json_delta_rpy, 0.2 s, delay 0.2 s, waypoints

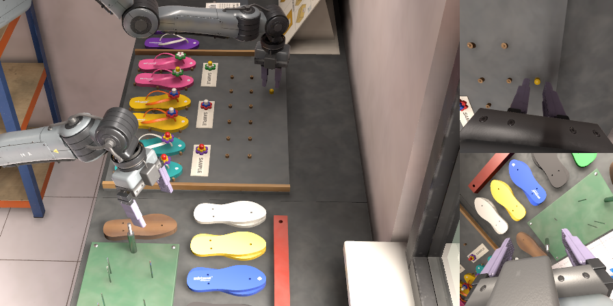R 545 -88 1005, 24 8 -97, 1 -100 -8, 94. L 481 591 854, 0 0 -100, 95 31 -1, 27. Base. Camera 1195 -847 2080, -37 62 -69, 87 50 -1

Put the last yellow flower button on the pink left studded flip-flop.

{"right": {"position": {"x": -0.6, "y": -0.3, "z": 0.5}}, "left": {"position": {"x": 1.7, "y": 0.3, "z": -1.0}, "rotation": {"roll": 0.3, "pitch": -0.3, "yaw": -0.2}}, "base": {"forward": -0.5, "left": -0.1, "turn_left": 0.0}}
